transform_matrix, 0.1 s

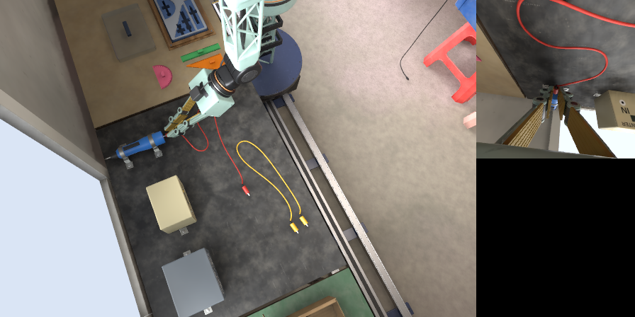R 506 -596 63, -1 -75 -66, 100 0 0, 13. Camera 1004 -569 1045, -30 13 -94, 40 92 0
matrix: 0.000 1.000 -0.006 0.506 0.660 -0.005 -0.751 -0.596 -0.751 -0.004 -0.660 0.063; gripper: 0.013

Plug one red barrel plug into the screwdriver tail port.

matrix: 0.000 1.000 -0.004 0.506 0.657 -0.003 -0.754 -0.604 -0.754 -0.003 -0.657 0.063; gripper: 0.000
